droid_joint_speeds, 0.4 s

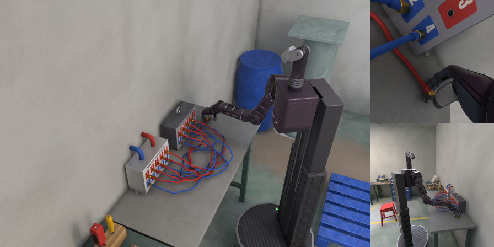R joints 7 17 41 71 -2 -44 -13, 385 -544 15, -11 -30 -95, 85 -53 7, 15, tips 12 24 105, 20 51 106, 5 53 105, -8 33 55, -18 33 50. Torso joints 816. Base. Camera 683 1366 1508, -6 -78 -62, -99 10 -3

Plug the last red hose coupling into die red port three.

[-0.01, 0.00, 0.00, 0.01, 0.00, 0.00, 0.00, 1.00, 0.003, 0.045, -0.019, -0.003, -0.022, -0.009, -0.002, -0.022, -0.009, 0.000, -0.002, -0.006, 0.001, 0.000, -0.006, 0.000, 0.000, 0.000, 0.000]
